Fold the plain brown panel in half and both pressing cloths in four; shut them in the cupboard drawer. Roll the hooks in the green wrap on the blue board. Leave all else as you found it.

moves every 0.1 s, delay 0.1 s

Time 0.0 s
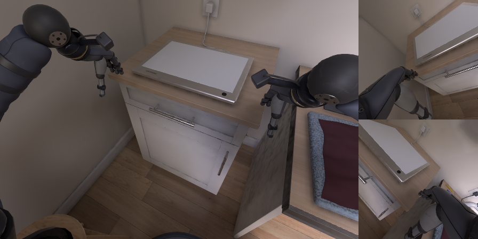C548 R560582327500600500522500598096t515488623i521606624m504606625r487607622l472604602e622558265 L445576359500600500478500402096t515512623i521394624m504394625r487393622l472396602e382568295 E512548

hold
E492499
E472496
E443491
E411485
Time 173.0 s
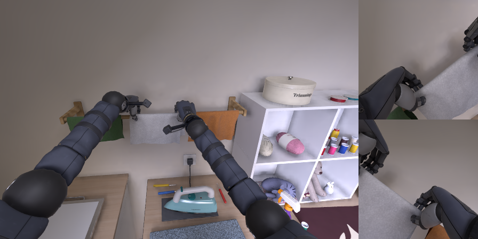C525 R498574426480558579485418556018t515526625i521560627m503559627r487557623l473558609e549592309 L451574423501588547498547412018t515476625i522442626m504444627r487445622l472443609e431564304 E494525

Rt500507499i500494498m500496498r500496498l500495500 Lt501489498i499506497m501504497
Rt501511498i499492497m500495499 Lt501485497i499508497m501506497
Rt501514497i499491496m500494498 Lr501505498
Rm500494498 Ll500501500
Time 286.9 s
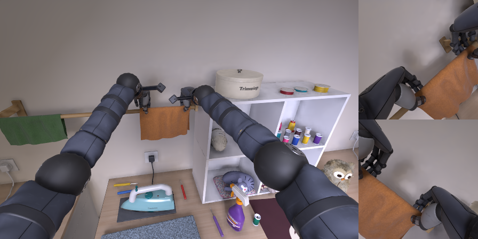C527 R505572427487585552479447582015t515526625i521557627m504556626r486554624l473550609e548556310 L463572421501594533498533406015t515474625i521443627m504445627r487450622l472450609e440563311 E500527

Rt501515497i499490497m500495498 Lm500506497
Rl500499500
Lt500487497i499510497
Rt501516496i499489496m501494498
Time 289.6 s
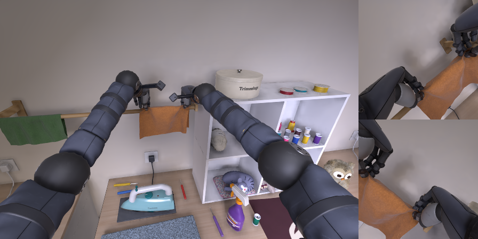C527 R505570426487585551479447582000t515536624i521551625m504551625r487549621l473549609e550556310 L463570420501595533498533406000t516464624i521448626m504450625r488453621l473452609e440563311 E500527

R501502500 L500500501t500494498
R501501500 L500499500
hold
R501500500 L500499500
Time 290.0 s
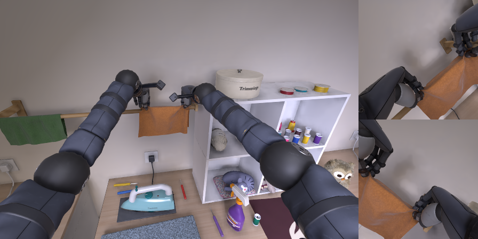C527 R505570425487585551479447582000t515537623i521551625m504550625r487549621l473549609e551556310 L463569420501595532498532405000t516463623i521449626m504450625r488453621l473452609e439562310 E500527

L500498500
R501499499 L500498499
L500498499
R500499499 L500498499
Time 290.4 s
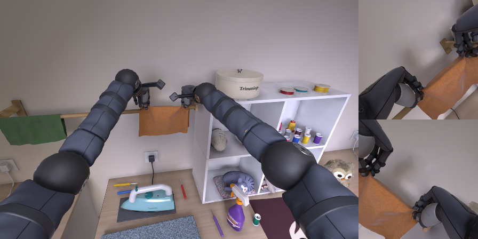C527 R505570425487585551479447582000t515537623i521550625m504550625r487549621l473549609e552556310 L463569419501595532498532405000t516463623i521449625m504450625r488453621l473452609e439562310 E500527

R500498499
hold
L500499500
hold
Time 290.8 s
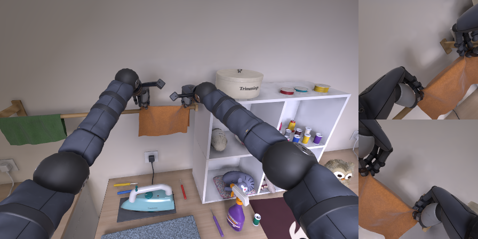C527 R505569425487585551479447582000t515537623i521550625m504550625r487549621l473549609e553556310 L463568419501595532498532405000t516463623i521449625m504450625r488453621l473452609e439562310 E500527

hold
hold
hold
hold
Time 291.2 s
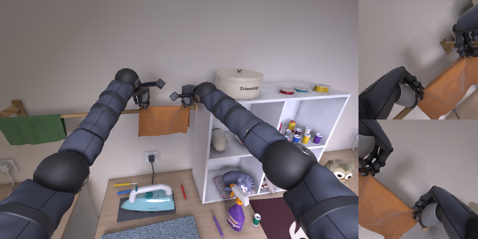C527 R505569425487585551479447582000t515537623i521550625m504550625r487549621l473549609e553556310 L463568419501595532498532405000t516463623i521449625m504450625r488453621l473452609e439562310 E500527

hold
hold
hold
hold
hold
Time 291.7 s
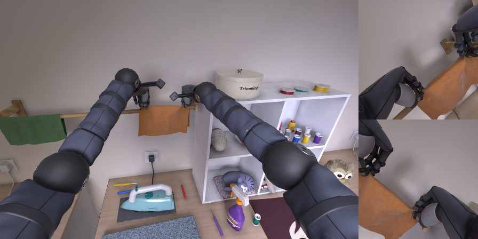C527 R505569425487585551479447582000t515537623i521550625m504550625r487549621l473549609e553556310 L463568419501595532498532405000t516463623i521449625m504450625r488453621l473452609e439562310 E500527

hold
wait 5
R500499499t501509497i499493497m500498499 L500498499t500491498i499508498m500503499
R500497498t502518493i499489495m500496498r501498500 L500497498t501483494i499513495m501505498
R501497498t503525489i499485493m500494497r501498499 L500496498t503475489i499517493m501507496
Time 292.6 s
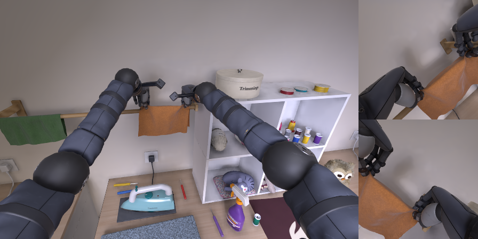C527 R505569425487585551479447582000t515537623i521550625m504550624r487549621l473549609e553556310 L463568419501595532498532405000t516463623i521449626m504451625r488453621l473452609e439562310 E500527

R501496497t503525489r501498499 L500496497t503474489i498518492m501508496
R501493492i500484493r500498499 L501492492
R502489486t505525489r500499500e522499499 L502489485
R502487483i502483493e523497499 L503487482t502474488m500508496
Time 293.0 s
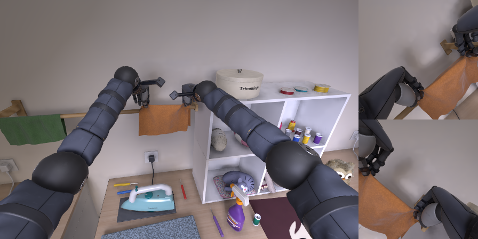C527 R506567423487585551479447582000t514538623i517551625m503549624r488547620l473549609e556556310 L463566417501595532498532405000t517462624i522449626m505452625r488453621l473452609e438563310 E500527

R502486482t504525489i501482492m501494497 L503488481i496519491m500508496
R501491481t503525489i499482492 L503491480500501500500
R501495481 L501497480501501500500
R501498481 L501499480t502474488
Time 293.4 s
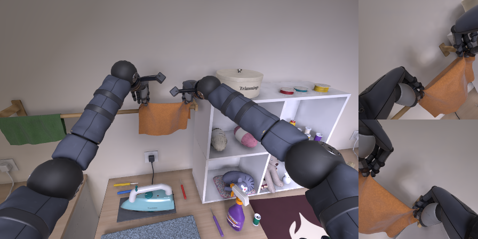C527 R506562416487585552479447582000t515540623i521551626m503549624r488546620l473549609e565555309 L464561410501594533497533406000t517462624i522449626m503454624r488453621l473452609e434567310 E500527

R501498480500499500500 L502499480
R502498479 L502498479501501500500e487511496
R502498480 L502497478
R502498480 L501498478501501500500
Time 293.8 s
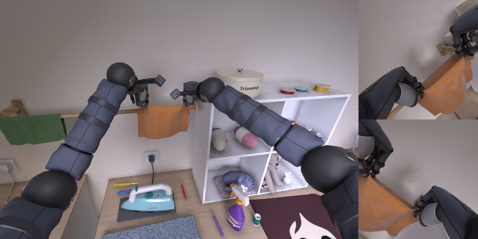C527 R507561407487585552478447582000t515540623i521551626m503549624r488546620l473549609e573557307 L465560401501594535496535406000t517461624i522449626m503454624r488453621l473452609e430573308 E500527

R501499480499499500500 L502499479
R501501478 L501502478501500500500
R501503476500499500500e518501494 L501503476501501500500
R501504475500499500500e517502494 L501505474501501500500e493509497
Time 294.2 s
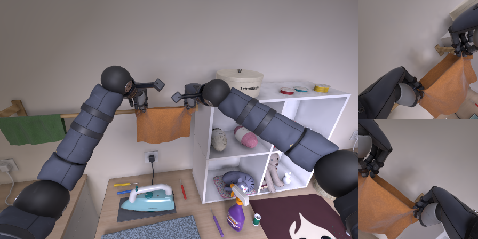C527 R507561398486585551478447582000t515540623i521551626m503549624r488546620l473549609e580559306 L466560392502593537496537407000t517462624i522449626m503454624r488453621l473452609e426579306 E500527

R501504475 L501505474501501500500e491515493
R501504475500499500500 L501505474502501500500
R501505476 L500506475
R500508477499499500500 L500507476501501500500
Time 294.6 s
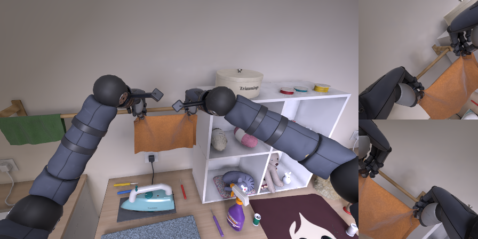C527 R508563388486585551477447581000t515540623i521551626m503549624r488546620l473549609e586561303 L466562381502592539494539408000t517461624i522450626m503454624r488453621l473452609e422585303 E500527

R500510478499499500500 L501510477501502500500
R500511479500499500500 L500512478501502500500
R500511479500499500500 L500512478
R500511479 L500512478501501500500
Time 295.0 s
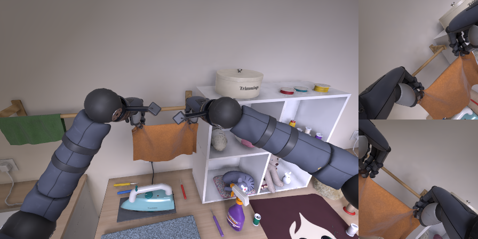C527 R508566378485585551476447581000t515540623i521551626m503549624r488546620l473549609e591564301 L466566371503591541492541409000t517461624i522450626m503454624r488453621l473452609e418592299 E500527

R500510480500499500500e508504495 L500511480501502500500
R500507488e505499497 L500506487
Re502498499
R500500500
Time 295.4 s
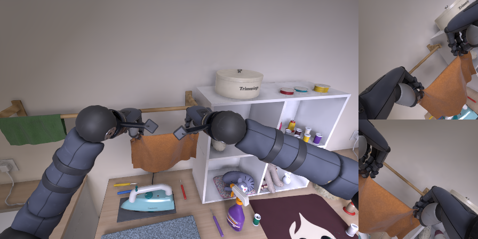C527 R508571371484584551475446581000t515540623i521551626m503549624r488546620l473549609e595566299 L466571363504591542491542410000t517461624i522449626m503454624r488453621l473452609e415598295 E500527

hold
hold
hold
hold
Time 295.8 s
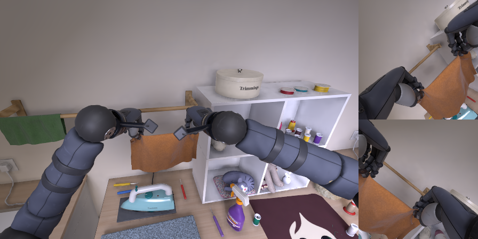C527 R508571371484585551475447581000t515540623i521551626m503549624r488546620l473549609e595566299 L466571363504591542491542410000t517461624i522450626m503454624r488453621l473452609e415597295 E500527

R499499499
hold
hold
hold
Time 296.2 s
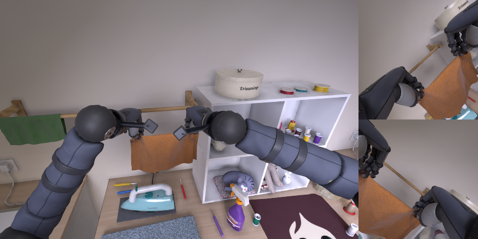C527 R507571370484585551475447581000t515540623i521551626m503549624r488546620l473549609e595566299 L466571363504591542491542410000t517461624i522450626m503454624r488453621l473452609e415597295 E500527

hold
E500501
E500516
E500543
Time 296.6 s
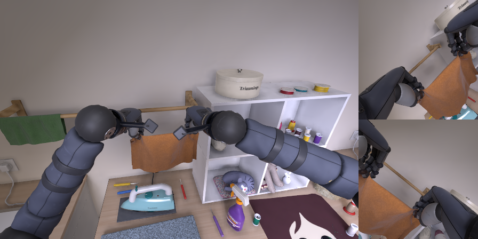C527 R507570370484585551475447581000t515540623i521551626m503549624r488546620l473549609e595566299 L466570363504591542491542410000t517461624i522450626m503454624r488453621l473452609e415597295 E500527

E500571
E500584
E500574
hold
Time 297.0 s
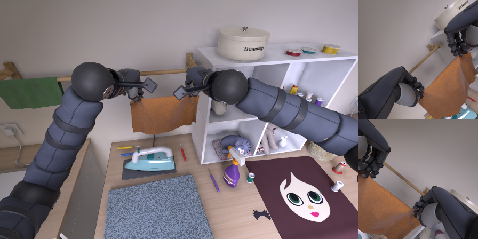C543 R507563374484585551475447581000t515540623i521551626m503549624r488546620l473549609e595558302 L466563366504591542491542410000t517461624i522450626m503454624r488453621l473452609e415590298 E500543

hold
hold
hold
hold
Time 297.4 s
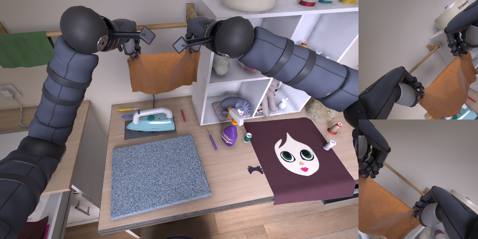C550 R507561375484585551475447581000t515540623i521551626m503549624r488546620l473549609e594556304 L466561368504591542491542410000t517461624i522450626m503454624r488453621l473452609e415587300 E500550

hold
hold
hold
hold
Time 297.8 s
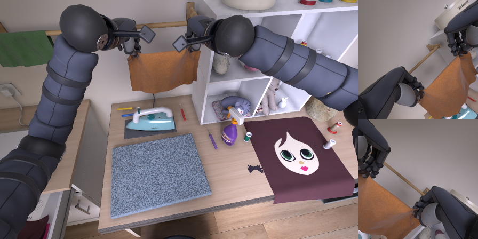C550 R507560375484585551475447581000t515540623i521551626m503549624r488546620l473549609e594556304 L466560368504591542491542410000t517461624i522450626m503454624r488453621l473452609e415587300 E500550

hold
B499500500
B490500500
B475500500
R500498496500500500500 B460500500
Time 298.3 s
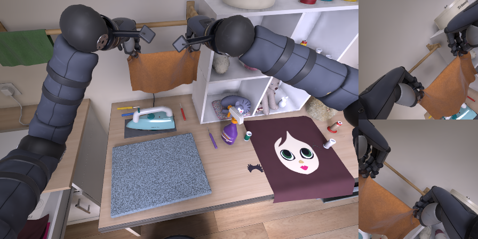C550 R507561375484585550475447581000t515540623i521551626m503549624r488546620l473549609e594555304 L465561368504591541491541409000t517461624i522450626m503454624r488453621l473452609e415587299 E500550

R500495490 B452500500
B452500500
B460500500
B474500500
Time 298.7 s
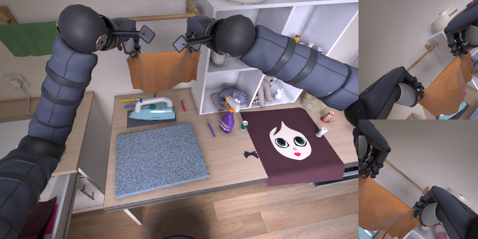C550 R507560375484584551475446581000t515540623i521551626m503549624r488546620l473549609e595556308 L466560368504591542491542410000t517461624i522450626m503454624r488453621l473452609e415587304 E500550

hold
hold
hold
hold
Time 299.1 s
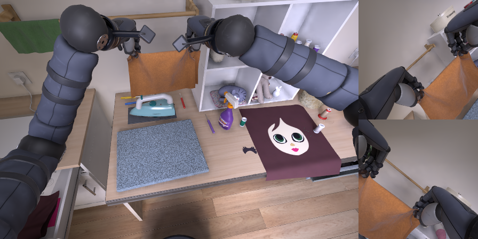C550 R507561375484585550475447581000t515540623i521551626m503549624r488546620l473549609e594555302 L465561368504591541491541409000t517461624i522450626m503454624r488453621l473452609e415587298 E500550

hold
hold
hold
hold
